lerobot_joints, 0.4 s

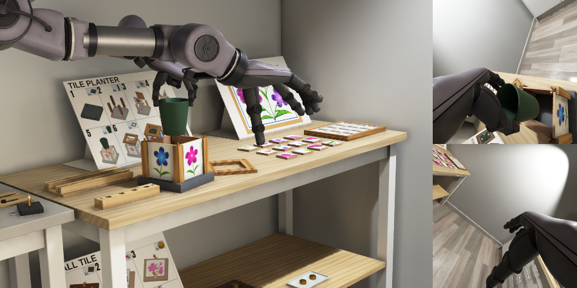R joints -46 17 132 14 -27 -17, 299 -290 273, 39 -7 -92, 86 39 33, 96, tips 15 -12 123, 26 105 124, 5 106 125, -16 106 122, -40 102 103. L joints -49 10 128 -19 -43 11, 217 355 231, 2 33 -95, -100 5 0, 77, tips 15 -3 125, 25 -94 126, 5 -95 125, -12 -42 56, -28 -39 51. Torso joints 788. Base. Camera -108 -1420 494, 24 95 -21, 97 -25 -3
{"right_j1.pos": -45.6, "right_j2.pos": 16.7, "right_j3.pos": 131.8, "right_j4.pos": 13.6, "right_j5.pos": -27.3, "right_j6.pos": -16.8, "right_grip.pos": 100, "right_thumb_x.pos": 15.0, "right_thumb_y.pos": -12.1, "right_thumb_z.pos": 123.1, "right_index_x.pos": 25.9, "right_index_y.pos": 105.5, "right_index_z.pos": 124.4, "right_middle_x.pos": 5.0, "right_middle_y.pos": 106.4, "right_middle_z.pos": 125.3, "right_ring_x.pos": -16.1, "right_ring_y.pos": 106.2, "right_ring_z.pos": 121.7, "right_little_x.pos": -39.7, "right_little_y.pos": 102.1, "right_little_z.pos": 103.2, "left_j1.pos": -49.1, "left_j2.pos": 10.4, "left_j3.pos": 127.6, "left_j4.pos": -18.9, "left_j5.pos": -43.3, "left_j6.pos": 10.8, "left_grip.pos": 80, "left_thumb_x.pos": 15.0, "left_thumb_y.pos": -2.7, "left_thumb_z.pos": 124.5, "left_index_x.pos": 24.8, "left_index_y.pos": -94.1, "left_index_z.pos": 125.8, "left_middle_x.pos": 5.0, "left_middle_y.pos": -94.8, "left_middle_z.pos": 125.3, "left_ring_x.pos": -11.7, "left_ring_y.pos": -42.1, "left_ring_z.pos": 56.3, "left_little_x.pos": -27.6, "left_little_y.pos": -39.4, "left_little_z.pos": 50.9, "t1.pos": 788.5, "forward.pos": 0.0, "left.pos": 0.0, "turn_left.pos": 0.0}

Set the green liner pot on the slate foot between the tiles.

{"right_j1.pos": -45.6, "right_j2.pos": 16.6, "right_j3.pos": 131.8, "right_j4.pos": 13.6, "right_j5.pos": -27.3, "right_j6.pos": -16.8, "right_grip.pos": 100, "right_thumb_x.pos": 15.0, "right_thumb_y.pos": -12.0, "right_thumb_z.pos": 123.1, "right_index_x.pos": 25.9, "right_index_y.pos": 105.4, "right_index_z.pos": 124.4, "right_middle_x.pos": 5.0, "right_middle_y.pos": 106.3, "right_middle_z.pos": 125.3, "right_ring_x.pos": -16.1, "right_ring_y.pos": 106.2, "right_ring_z.pos": 121.8, "right_little_x.pos": -39.7, "right_little_y.pos": 102.0, "right_little_z.pos": 103.2, "left_j1.pos": -47.2, "left_j2.pos": 8.8, "left_j3.pos": 120.0, "left_j4.pos": -21.0, "left_j5.pos": -37.7, "left_j6.pos": 12.1, "left_grip.pos": 65, "left_thumb_x.pos": 15.9, "left_thumb_y.pos": -20.5, "left_thumb_z.pos": 124.3, "left_index_x.pos": 23.9, "left_index_y.pos": -84.7, "left_index_z.pos": 126.6, "left_middle_x.pos": 5.0, "left_middle_y.pos": -85.8, "left_middle_z.pos": 125.2, "left_ring_x.pos": -11.5, "left_ring_y.pos": -41.3, "left_ring_z.pos": 56.9, "left_little_x.pos": -27.3, "left_little_y.pos": -39.5, "left_little_z.pos": 50.8, "t1.pos": 788.4, "forward.pos": 0.0, "left.pos": -0.1, "turn_left.pos": 0.0}
